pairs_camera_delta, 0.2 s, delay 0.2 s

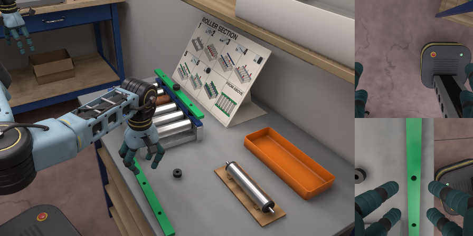R -94 122 835, -2 80 59, -90 25 -37, 32, tips 18 -25 131, 19 24 130, -19 23 130, -19 -24 130. L -619 -287 1215, 0 81 59, 71 42 -57, 112, tips 19 66 131, 19 -66 131, -19 -66 131, -19 66 131. Base. Camera 1482, 0 -81 -59

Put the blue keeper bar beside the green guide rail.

R: position x=-23 y=-93 z=+21 rotation rx=-7.8 ry=+1.9 rz=-3.1 grip=+2 thumb thumb_x=+0 thumb_y=-1 thumb_z=+0 index index_x=+0 index_y=+2 index_z=+0 middle middle_x=+0 middle_y=+2 middle_z=+0 ring ring_x=+0 ring_y=-2 ring_z=+0 | L: position x=+1 y=+0 z=+0 | base forward=+0 left=+0 turn_left=+0.0
